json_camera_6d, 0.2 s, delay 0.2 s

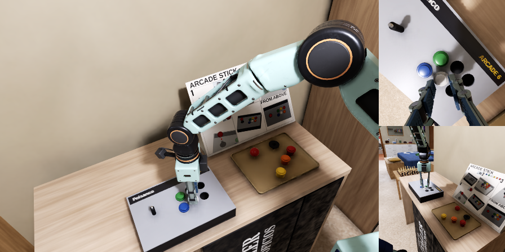R 13 210 850, 10 73 67, 7 -68 73, 30. Base. Camera 817, -10 -73 -67
{"arm": {"position": [0.013, 0.210, 0.850], "rotation": [-0.993, 0.024, 0.118, 0.071, -0.678, 0.732], "gripper": 0.030}, "base": [0.000, 0.000, 0.000]}

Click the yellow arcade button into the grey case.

{"arm": {"position": [0.057, 0.178, 0.845], "rotation": [-0.967, -0.082, 0.240, 0.231, -0.671, 0.705], "gripper": 0.029}, "base": [0.000, 0.000, 0.000]}
